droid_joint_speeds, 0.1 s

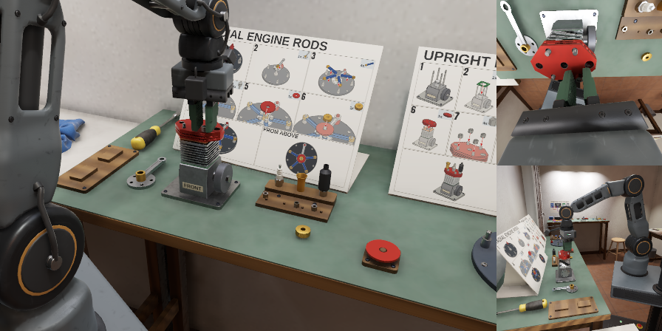R joints -23 10 107 0 63 166, 431 160 161, 0 0 -100, 60 -80 0, 15. Torso joints 462. Base. Camera -5 -469 488, 57 66 -48, 76 -65 2

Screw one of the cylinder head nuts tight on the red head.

[-0.01, 0.00, 0.01, -0.01, -0.01, -1.74, 0.84, 0.000, 0.000, 0.000, 0.00]
